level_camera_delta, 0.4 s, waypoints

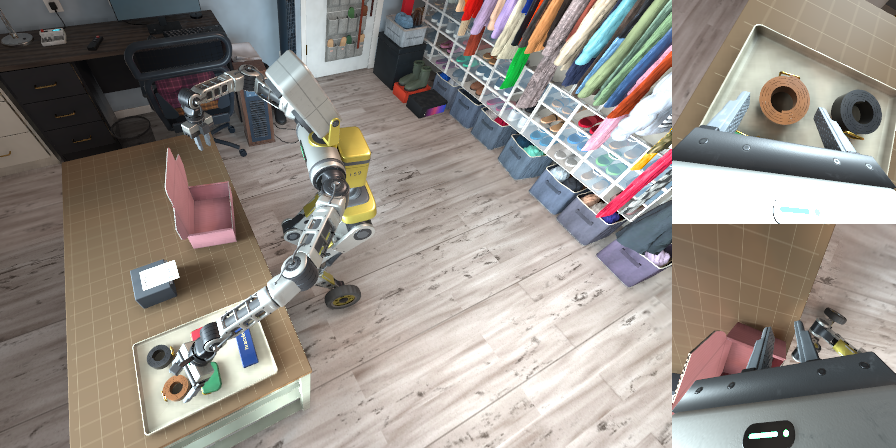R -481 919 1078, 0 100 0, 57 0 82, 29. L -382 1072 212, -52 75 -41, -62 0 78, 90. Base. Camera 1104, 5 80 60, 100 -6 0

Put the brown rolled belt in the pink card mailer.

R500500500 L495507495500500500500 B500500500
